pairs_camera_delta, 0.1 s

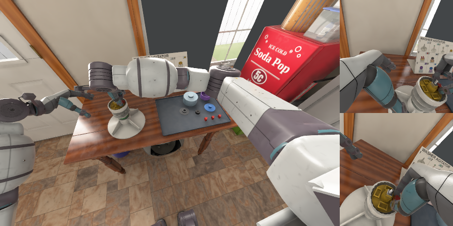R -269 -67 627, -2 63 78, -14 -77 62, 5, tips 22 41 153, 24 75 155, 9 56 79. L -432 -43 602, 67 28 69, 31 74 -60, 119, tips 21 14 152, 30 -130 154, 6 -130 154. Base. Head -17 51. Camera 1402, 0 -63 -78

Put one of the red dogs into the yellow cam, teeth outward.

R: position x=+1 y=+1 z=+2 rotation rx=-0.1 ry=+0.2 rz=-0.1 grip=-5 thumb thumb_x=+0 thumb_y=+3 thumb_z=-1 index index_x=+0 index_y=-3 index_z=-1 middle middle_x=+0 middle_y=+0 middle_z=+0 | L: position x=+0 y=+0 z=+1 thumb thumb_x=+0 thumb_y=+0 thumb_z=+0 index index_x=+0 index_y=+0 index_z=+0 middle middle_x=+0 middle_y=+0 middle_z=+0 | base forward=+0 left=+0 turn_left=+0.0
